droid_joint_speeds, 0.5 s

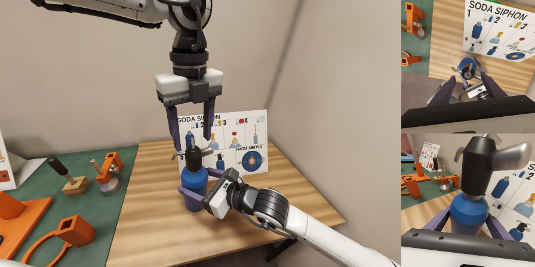R joints 44 27 -69 118 -143 41 16, 416 133 128, 35 83 -44, 92 -39 0, 93. L joints 145 24 -125 99 -43 80 100, 412 121 316, 0 0 -100, 72 -69 0, 76. Torso joints 318. Base. Camera 153 24 542, 77 23 -60, 28 -96 0

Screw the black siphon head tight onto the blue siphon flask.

[0.00, 0.00, 0.00, 0.00, 0.00, 0.00, 0.00, 0.35, -0.17, 0.05, -0.02, 0.19, -0.20, -0.22, 1.08, 0.41, 0.000, 0.000, 0.000, 0.000]
